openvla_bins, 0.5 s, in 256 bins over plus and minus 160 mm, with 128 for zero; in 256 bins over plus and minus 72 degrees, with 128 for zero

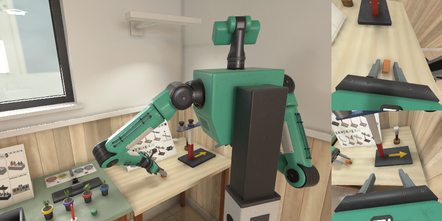R 356 225 1309, -52 49 70, 72 -20 67, 69. L -15 404 1302, 70 53 48, 42 23 -88, 39. Base. Camera 766, -3 -96 -26

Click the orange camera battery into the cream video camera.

128 128 128 128 128 128 160 128 128 128 128 128 128 0 128 128 128
